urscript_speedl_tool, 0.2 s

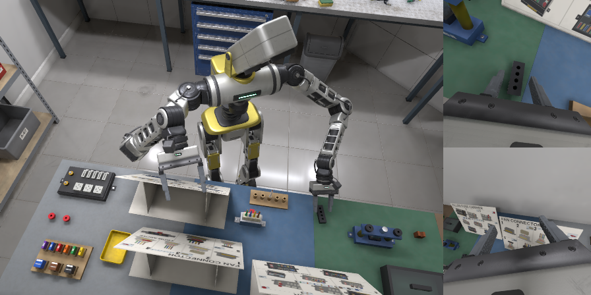R -77 742 336, 21 57 -79, -97 0 -26, 89. L 471 1191 466, 3 69 -72, -100 0 -5, 53. Base. Camera 1229, 2 84 55, 100 -3 0

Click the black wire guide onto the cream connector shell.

speedl(in_tool([0.000, 0.000, 0.000, 0.00, 0.00, 0.00]), a=5) # right
rq_move(49) # right
speedl(in_tool([-0.022, 0.002, 0.077, 0.00, 0.00, 0.00]), a=5) # left
rq_move(133) # left
set_base([0.000, 0.000, 0.00])
